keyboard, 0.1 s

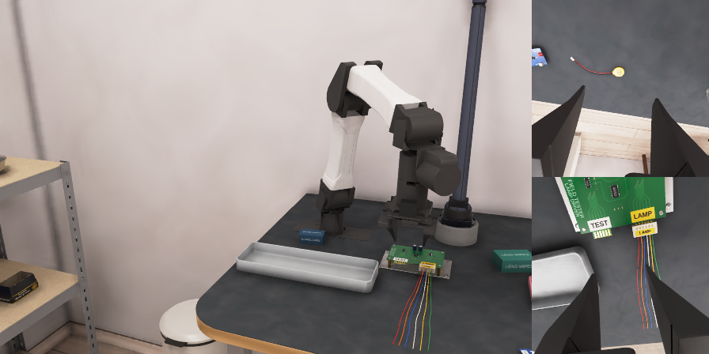R 283 432 921, -2 100 2, 92 3 -40, 54. L 571 406 642, -3 99 -11, 92 -2 -38, 75. Camera 530, -1 30 95, 100 3 0

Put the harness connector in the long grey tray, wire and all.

R> d10 f9 w1
